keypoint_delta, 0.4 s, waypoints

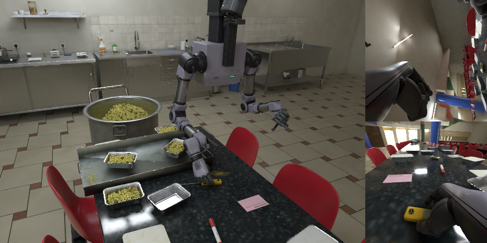R 167 826 1119, 52 85 3, -2 5 -100, 19, tips 16 22 125, 22 67 126, 5 44 74, -11 40 66, -27 38 60. L 554 552 1226, 24 11 -96, 76 60 26, 0, tips 21 -44 81, 20 -45 124, 5 -43 75, -11 -40 66, -27 -38 60. Base. Camera 1599, 1 40 92, 100 -1 0

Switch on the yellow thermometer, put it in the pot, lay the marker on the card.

R500503500500500482501498519t502537486i497467485m500500496r500500497l500500497 L500500500t500499500i500499501m500500500r500500500l500500501
